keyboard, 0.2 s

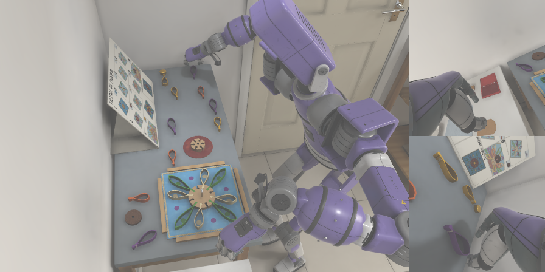R -59 1056 1452, -4 84 54, -100 0 -8, 24, tips 15 20 124, 15 74 125, 6 43 74, -10 40 66. L 69 885 422, 0 100 -1, 90 0 43, 20, tips 15 -22 124, 15 -71 125, 7 -43 74, -10 -40 66. Base. Camera 1106, 0 74 68, 100 1 0

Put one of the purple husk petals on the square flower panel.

R> f15 s1 thumb 0 1 0 index 0 -1 0 L> x1
